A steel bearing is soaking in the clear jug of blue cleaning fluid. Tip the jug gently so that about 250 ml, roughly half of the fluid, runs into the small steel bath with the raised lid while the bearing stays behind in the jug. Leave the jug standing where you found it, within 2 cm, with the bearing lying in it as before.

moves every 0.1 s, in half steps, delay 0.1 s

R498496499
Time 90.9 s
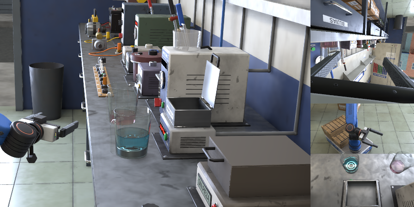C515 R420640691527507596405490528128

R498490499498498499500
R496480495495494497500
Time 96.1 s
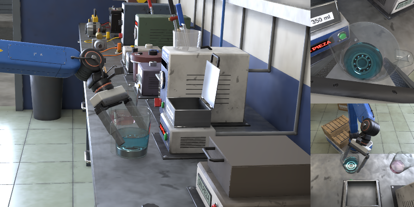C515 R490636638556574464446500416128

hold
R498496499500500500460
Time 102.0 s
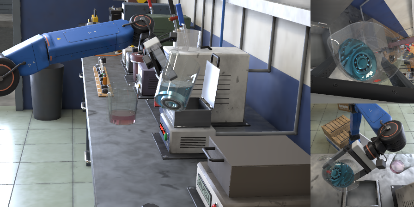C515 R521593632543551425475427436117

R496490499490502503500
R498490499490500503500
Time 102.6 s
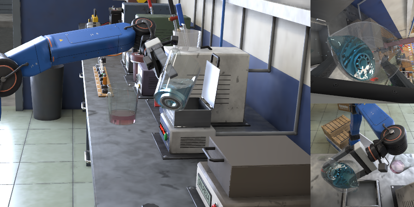C515 R521593632541546421477422442117

R496488499492500502500
R496490501492500502500
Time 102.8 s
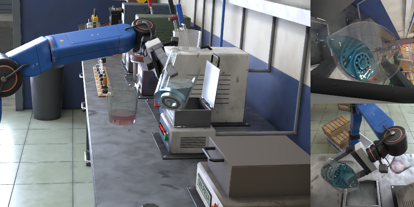C515 R521593632540545420477421443117

R496488501492500500500
R496488499492500500500
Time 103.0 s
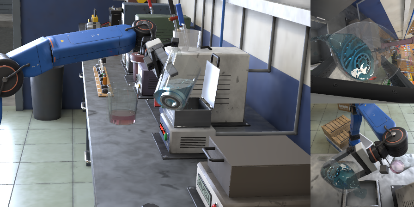C515 R521592632540544419478419446117

R496488499492500502500
R496490499492500502500
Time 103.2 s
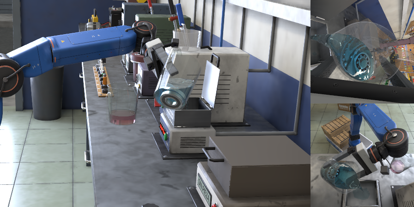C515 R521592632540542418479417448117

R496490501490500503500
R496490501490500503500
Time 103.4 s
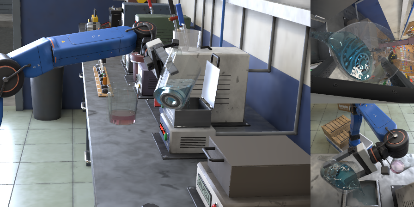C515 R521592632539541418480416449117

R498490501492500502500
R498490499492500502500
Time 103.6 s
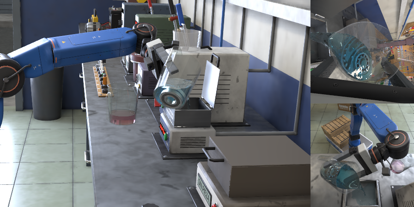C515 R521591632539539416481415452117

R496490499492500502500
R496492501492500502500
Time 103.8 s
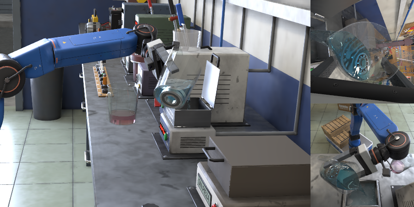C515 R521591632538537415481413454117

R498490501
R498490501496500501500
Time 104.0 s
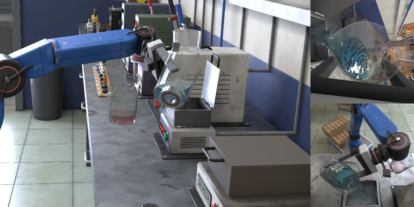C515 R521591632538535415482412456117

hold
hold
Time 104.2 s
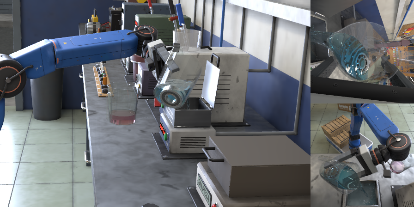C515 R521591632538535414483412456117

hold
hold
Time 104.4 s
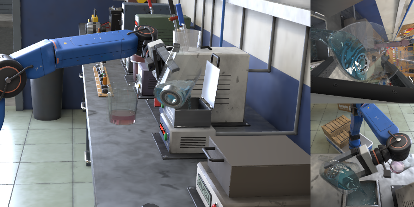C515 R521591632538535414483412457117

hold
hold
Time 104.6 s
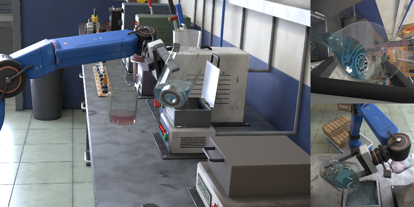C515 R521591632538535414483412456117

hold
hold
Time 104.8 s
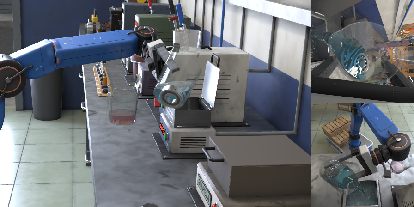C515 R521591632538535414483412456117

hold
hold
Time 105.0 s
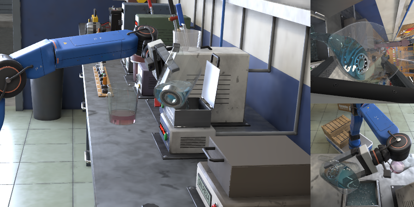C515 R521591632538535414483412456117

hold
hold
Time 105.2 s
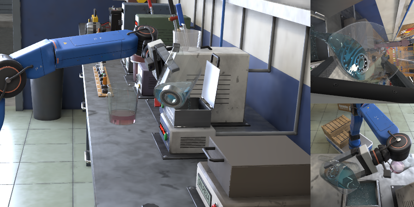C515 R521591632538535414483412456117

hold
hold
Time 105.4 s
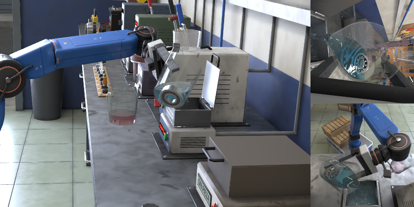C515 R521591632538535414483412456117

hold
hold
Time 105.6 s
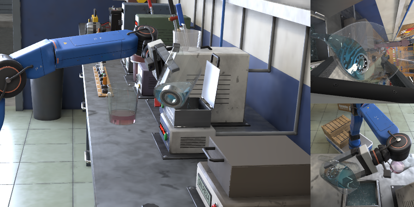C515 R521591632538535414483412456117

R496494499501500498500
R495496497505500496500
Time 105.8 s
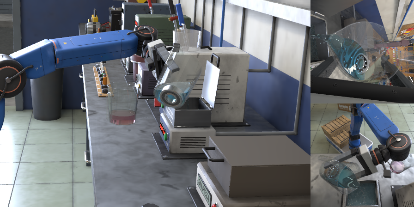C515 R521591632538535414483412456117

R495496497511500495500
R498498499515500494500
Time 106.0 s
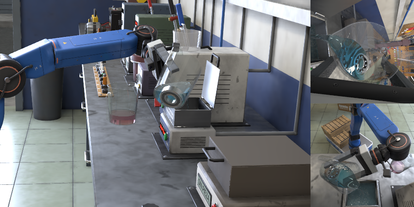C515 R521591632538536415482413455117

R496500499522500491500
R496502501528500488500
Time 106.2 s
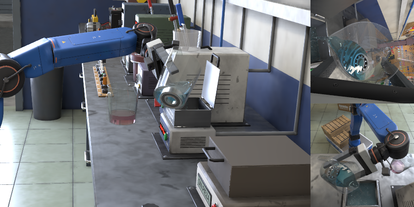C515 R521592632539540417480416449117

R496500501533500486500
R497496505535500485500
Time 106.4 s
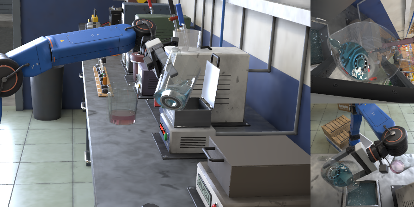C515 R521593632541547422476423441117

R500488506535500485500
R498482509533500486500
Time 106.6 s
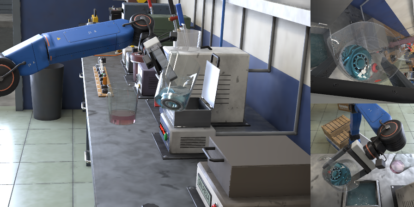C515 R521593632544555429473433431117

R494474508535500485500
R487470506537500483500
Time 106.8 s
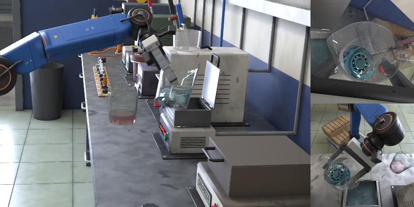C515 R522593633547562436469444423117

R477468507537502483500
R467472508539504482500
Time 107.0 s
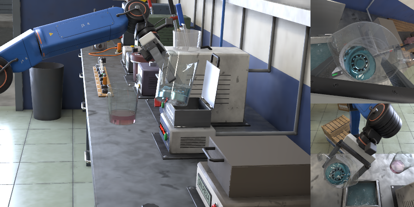C515 R521591634550567445466457416117

R452484508541508482500
R438500508541512482500
